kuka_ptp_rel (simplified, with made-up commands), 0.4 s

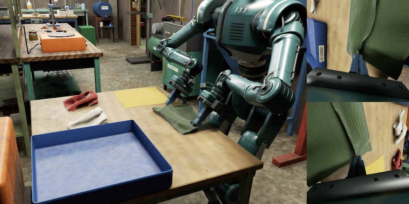R joints 39 44 -97 134 -5 -90 4, 317 -132 30, 63 0 -78, 78 1 63, 2. L joints 50 38 -108 135 1 -95 15, 306 110 34, 61 -1 -79, -79 0 -61, 2. Torso joints 433. Base. Camera 873 958 518, -37 -85 -37, -92 40 2

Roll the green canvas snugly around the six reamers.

R: PTP_REL {A1 -0.32, A2 -0.29, A3 0.15, A4 -0.43, A5 0.58, A6 -0.10, A7 0.36}
R: GRIP(0.0)
L: PTP_REL {A1 -0.50, A2 -0.23, A3 -0.19, A4 -0.82, A5 -0.08, A6 0.52, A7 0.16}
L: GRIP(0.0)
